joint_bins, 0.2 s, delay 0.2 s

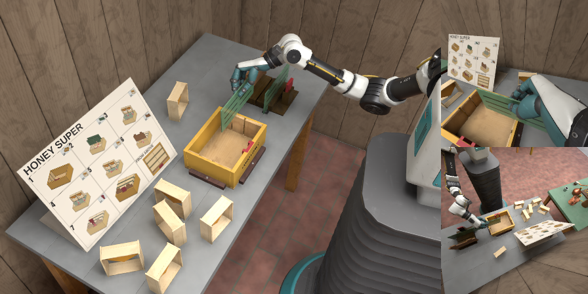R joints 19 29 99 52 -64 26, 567 -283 202, 17 61 -78, 98 -17 9, 0, tips 15 40 124, 21 54 126, 4 53 124, -12 51 122, -27 50 109. Torso joints 402. Base. Camera 310 752 1163, 19 -62 -76, -96 -30 0

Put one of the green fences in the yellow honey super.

136 104 124 106 122 123 0 128 128 128 128 128 128 128 128 128 128 128 128 128 128 128 128 128 128 128
